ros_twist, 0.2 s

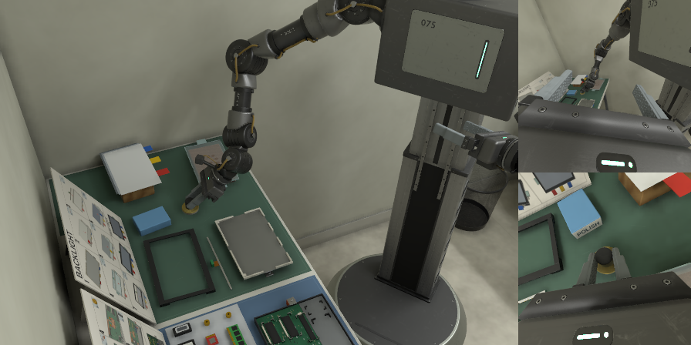R 432 -610 33, 49 -54 -68, -74 -67 0, 28. L 358 93 538, -35 -93 -9, -87 35 -35, 110. Base. Camera 1396 245 1244, -64 -40 -65, -52 85 -1

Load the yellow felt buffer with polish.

right_twist: {linear: {x: 0.020, y: -0.008, z: 0.058}, angular: {x: 0.00, y: 0.00, z: 0.00}}
right_gripper: {position: 0.000}
left_twist: {linear: {x: 0.000, y: 0.000, z: 0.000}, angular: {x: 0.00, y: 0.00, z: 0.00}}
left_gripper: {position: 0.110}
cmd_vel: {linear: {x: 0.000, y: 0.000}, angular: {z: 0.00}}
